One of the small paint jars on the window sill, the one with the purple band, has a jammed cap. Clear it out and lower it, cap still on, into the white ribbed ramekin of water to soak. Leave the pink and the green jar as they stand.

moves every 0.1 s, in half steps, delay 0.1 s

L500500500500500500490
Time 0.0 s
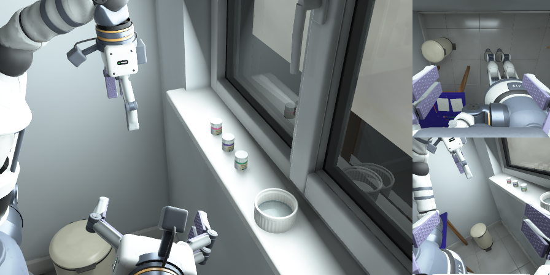C535 R483602352486524596593536505120e468621242 L463604422500600500535500406120e407580438

L507506508502500496500
L519516519506498489479
L535528536508496480500
L549538553513496471472e478518538
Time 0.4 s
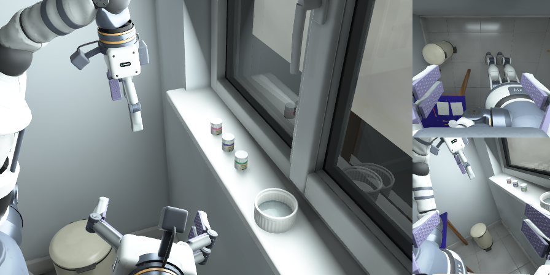C535 R483602352486524596593536505120e468621242 L467607426507600503536501407100e406581440

L556544561516496465500e481530553
L560548563517496464490e489542564
L561548561517496464500e497554571
L561548561515494463489e500560570
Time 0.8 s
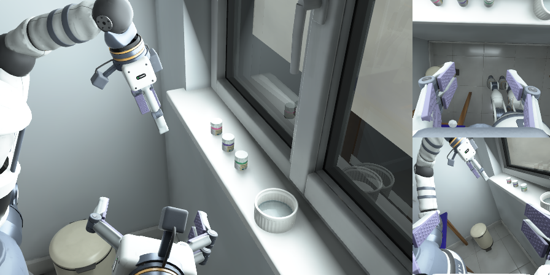C535 R483602352486524596593536505120e468621242 L479616438529595514539502408079e404589451

L561548561515494463500e505568568
L561552561516494461489e504568561
L561550559518496462500
L560550558518496462500
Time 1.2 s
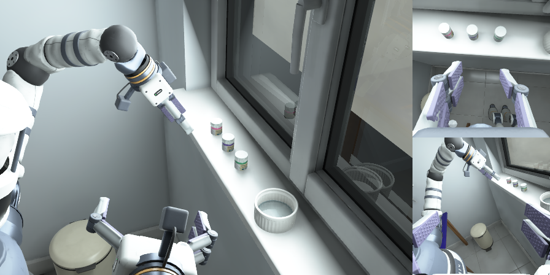C535 R483602352486524596593536505120e468621242 L491626450550583526543502410058e404601463

L559554556517494464500
L560556554515494463500
L554550544513496466500
L541544530511498474500
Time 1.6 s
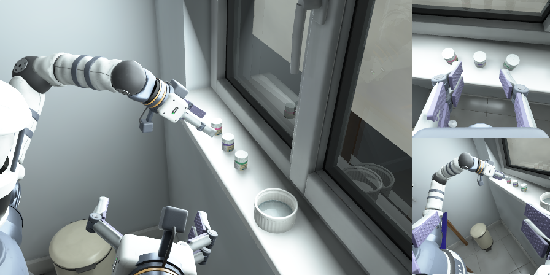C535 R483602352486524596593536505120e468621242 L503637461567565536547500412058e403608468

L526528516508498484500e503528515
L511512506505500491500e503516508
hold
hold
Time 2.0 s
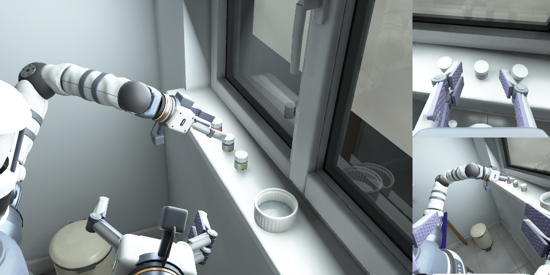C535 R483602352486524596593536505120e468621242 L506640463571559538547500412058e404612470

L500500500
L504502502
L512514507
L525524513
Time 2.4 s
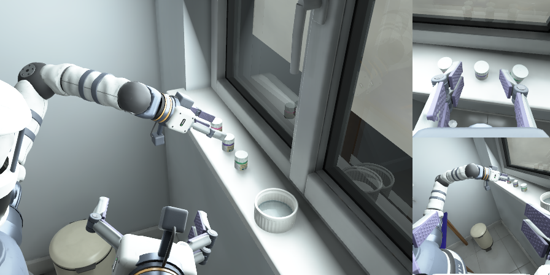C535 R483602352486524596593536505120e468621242 L507641463571559538547500412058e404612470

L535532519
L537532520498498499488
L530526516
L520518513
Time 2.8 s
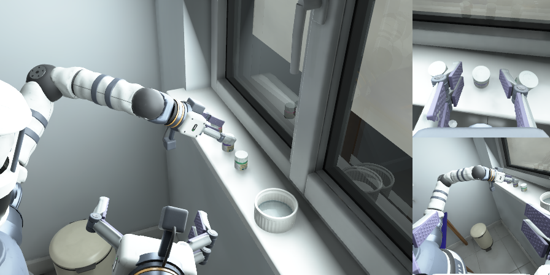C535 R483602352486524596593536505120e468621242 L513647467571559538548500412057e410613469

L511508506
hold
hold
L500500500500502500460
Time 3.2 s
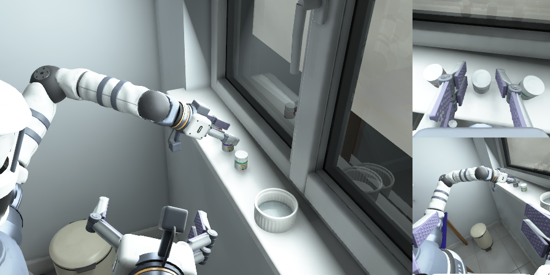C535 R483602352486524596593536505120e468621242 L515648467571559538548500412046e411613469

L500500500500502500460
L500500500500500500465
hold
hold
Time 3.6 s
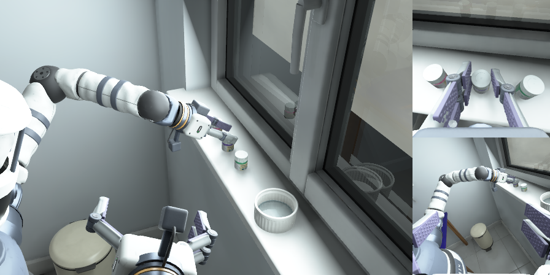C535 R483602352486524596593536505120e468621242 L515648467571559538548500412031e410613469

hold
L500482500
L500462496
L505432482500504500500
L511420465500510500500e509472482
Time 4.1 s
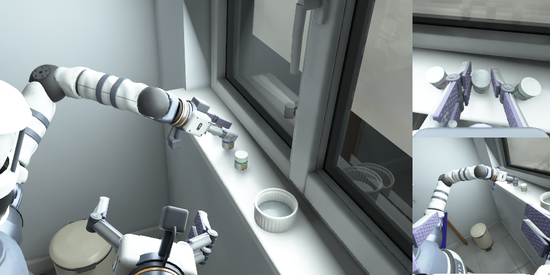C535 R483602352486524596593536505120e468621242 L515642466572559537547499412030e410611468

L519432438502516501500e517474480
L526458412500520500500
L532478397501522498500
L533494391500524500500
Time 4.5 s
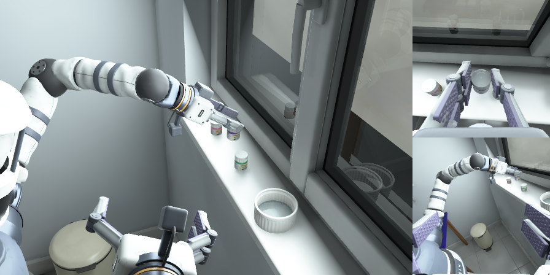C535 R483602352486524596593536505120e467621242 L519632453575559530537500407030e415605462

L532502392500524500500
L533504391500522500500e544486467
L533504391500522500500e546492468
L532506392500524500500
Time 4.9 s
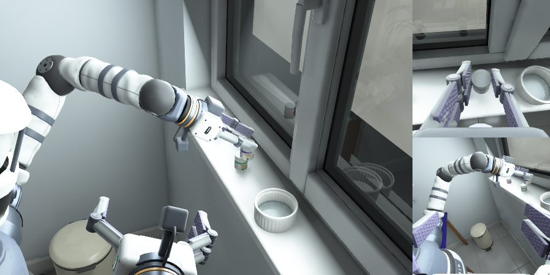C535 R483602352486524596593536505120e468621242 L525632432578559519523501403030e424602456

L531506394498524499500
L529508398498522499500
L523508417498518499500
L517506441500514500500e526504480
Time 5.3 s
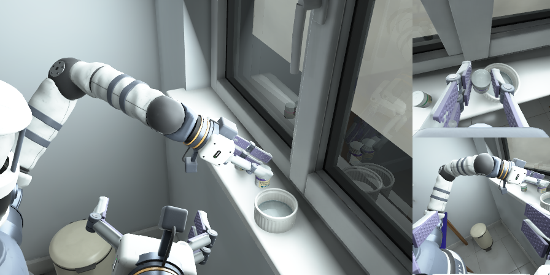C535 R483602352486524596593536505120e468621242 L531633411580559507508500400030e433600448

L509504471
hold
L502500501499500497500
hold
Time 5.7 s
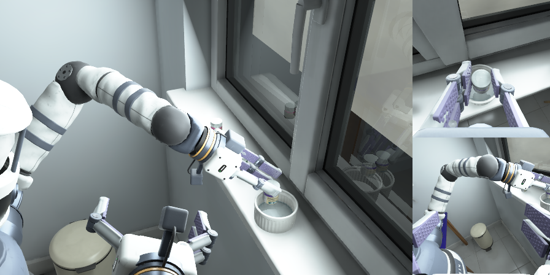C535 R483602352486524596593536505120e468621242 L533634405580559503504500400030e435601446

hold
hold
hold
L509510500
L520522501
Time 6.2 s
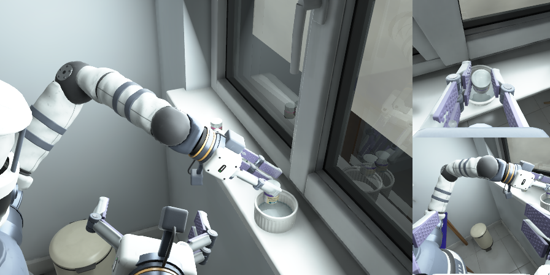C535 R483602352486524596593536505120e468621242 L534634405581559503504500400030e435601446

L526536502
L524542501
L515542501500500500500
L506536501
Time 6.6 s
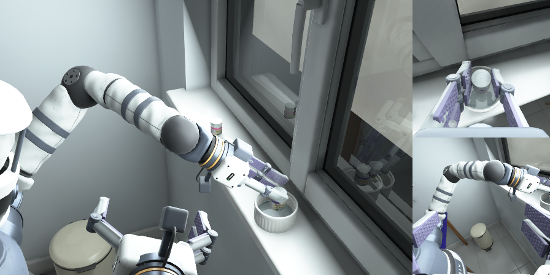C535 R483602352486524596593536505120e468621242 L538641406581559503504500400030e439604445

L500528500
L500518500
L500510500
hold
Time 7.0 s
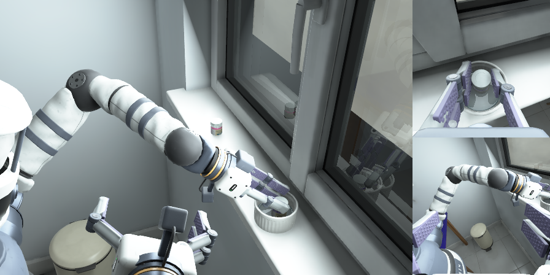C535 R483602352486524596593536505120e468621242 L538646406581559503504500400030e439605446

hold
hold
L500500500500500500510
L500500500500500500505
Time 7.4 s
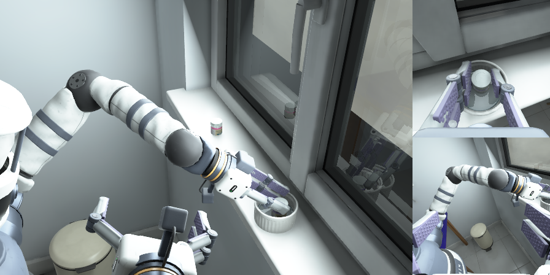C535 R483602352486524596593536505120e468621242 L538646406581559503504500400030e439605446

hold
hold
hold
hold
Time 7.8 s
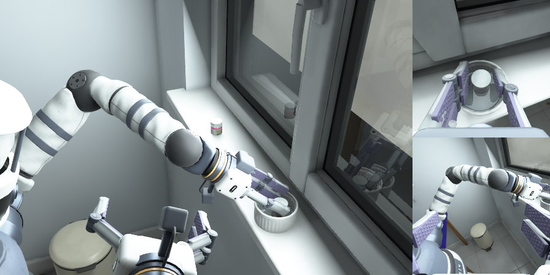C535 R483602352486524596593536505120e468621242 L538646406581559503504500400036e439605446

L498494499
L496484500
L488468501e489492503
L476450499e478484507
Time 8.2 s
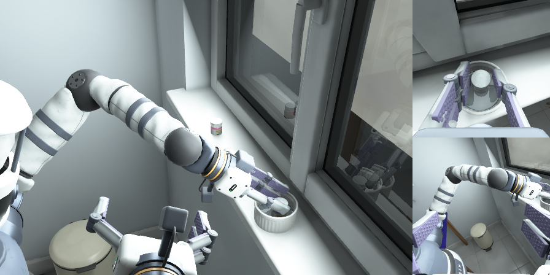C535 R483602352486524596593536505120e468621242 L538644406581559503504500400036e438604446

L458438498500500500540e466474509
L438438497500500500540e451468515
L423442496500500500540e445470519
L414450496499500502540e441474521
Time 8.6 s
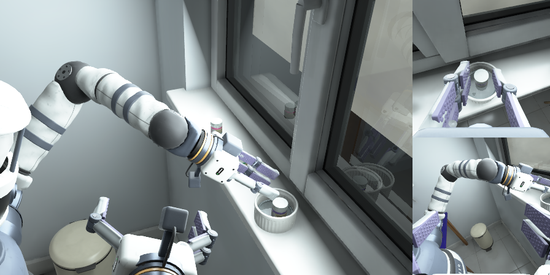C535 R483602352486524596593536505120e468621242 L526631405581558503504500400036e430599449

L425462497499500502540
L442476499501500503540
L465484498
L483494498
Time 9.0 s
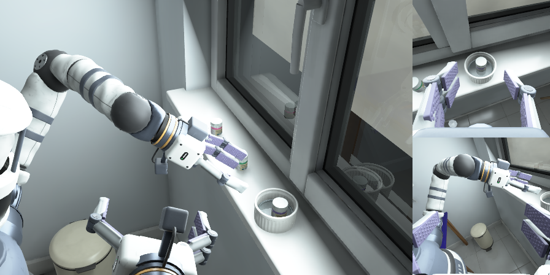C535 R483602352486524596593536505120e468621242 L515625405581559503504500400076e421595452

hold
hold
hold
hold
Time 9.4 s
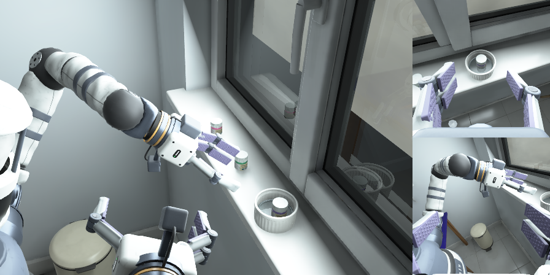C535 R483602352486524596593536505120e468621242 L513625405581559503504500400080e421595452

hold
hold
hold
hold
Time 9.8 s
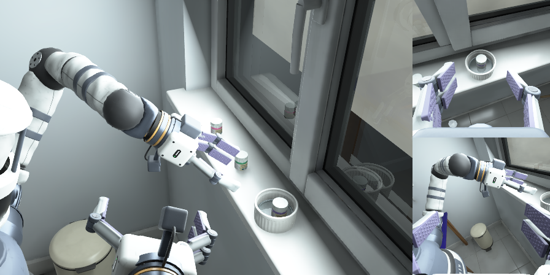C535 R483602352486524596593536505120e468621242 L513625405580559503504500400080e421595452

hold
hold
hold
hold
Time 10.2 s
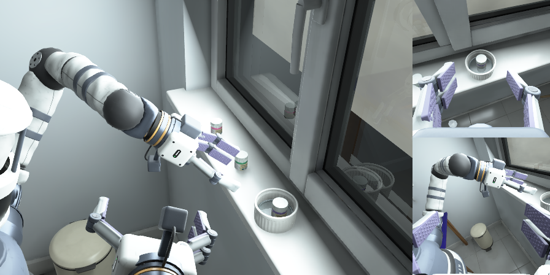C535 R483602352486524596593536505120e468621242 L513625405580559503504500400080e421595452

done
